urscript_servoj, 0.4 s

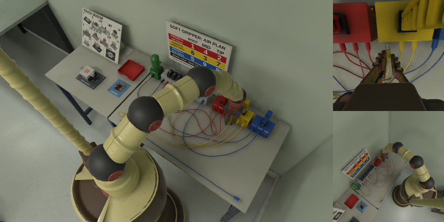R joints -1 56 29 62 0 33 -18, 714 15 901, 1 0 -100, 32 -95 0, 12. Torso joints 467. Base. Camera 109 -364 2135, 24 47 -85, 81 -57 -9
servoj([-0.0204, 0.9758, 0.4980, 1.0791, 0.0021, 0.5763, -0.3102])
rq_move(232)
set_torso([0.467])
set_base([0.000, 0.000, 0.0000])

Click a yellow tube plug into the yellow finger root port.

servoj([-0.0171, 0.9765, 0.4972, 1.0782, 0.0021, 0.5775, -0.3128])
rq_move(255)
set_base([0.000, 0.000, -0.0001])
